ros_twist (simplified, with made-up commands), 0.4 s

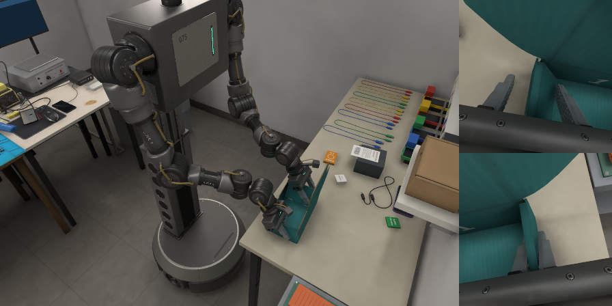R 552 -97 27, 56 2 -83, 5 -100 1, 10. L 554 110 41, 58 1 -82, 2 -100 1, 65. Base. Camera 730 -712 997, -42 61 -68, 84 55 -2

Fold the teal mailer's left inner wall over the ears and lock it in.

right_twist: {linear: {x: 0.000, y: 0.000, z: 0.000}, angular: {x: 0.00, y: 0.00, z: 0.00}}
right_gripper: {position: 0.009}
left_twist: {linear: {x: 0.002, y: 0.000, z: -0.003}, angular: {x: 0.00, y: 0.00, z: 0.00}}
left_gripper: {position: 0.065}
cmd_vel: {linear: {x: 0.000, y: 0.000}, angular: {z: 0.000}}
